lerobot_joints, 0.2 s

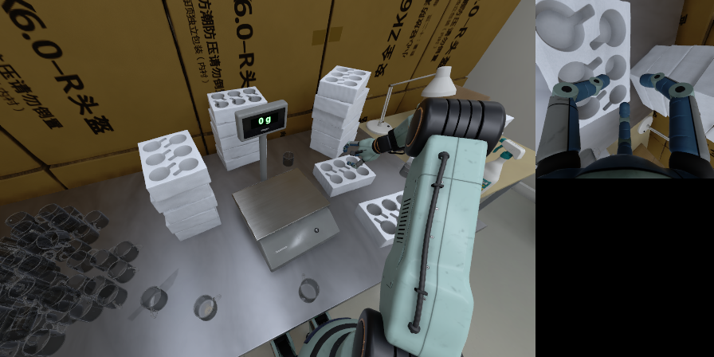R joints 47 43 81 63 39 -61, 537 -422 925, 63 4 -78, 67 -54 51, 50, tips 0 -33 147, 29 16 147, -29 16 147. Torso joints 257. Base. Head -22 47. Camera 47 180 1505, 63 -26 -73, -38 -93 0
{"j1.pos": 47.1, "j2.pos": 43.2, "j3.pos": 81.4, "j4.pos": 63.2, "j5.pos": 39.4, "j6.pos": -60.9, "grip.pos": 35, "thumb_x.pos": 0.0, "thumb_y.pos": -32.8, "thumb_z.pos": 146.8, "index_x.pos": 28.9, "index_y.pos": 16.2, "index_z.pos": 147.0, "middle_x.pos": -28.6, "middle_y.pos": 16.3, "middle_z.pos": 146.6, "t1.pos": 257.2, "forward.pos": 0.0, "left.pos": 0.0, "turn_left.pos": 0.0, "pan.pos": -22.2, "tilt.pos": 47.0}

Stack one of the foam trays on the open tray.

{"j1.pos": 43.1, "j2.pos": 43.0, "j3.pos": 76.3, "j4.pos": 32.0, "j5.pos": 43.7, "j6.pos": -44.5, "grip.pos": 35, "thumb_x.pos": 0.0, "thumb_y.pos": -32.6, "thumb_z.pos": 147.0, "index_x.pos": 29.1, "index_y.pos": 16.3, "index_z.pos": 147.1, "middle_x.pos": -28.1, "middle_y.pos": 16.7, "middle_z.pos": 146.8, "t1.pos": 257.2, "forward.pos": 0.0, "left.pos": 0.0, "turn_left.pos": 0.0, "pan.pos": -22.1, "tilt.pos": 47.0}
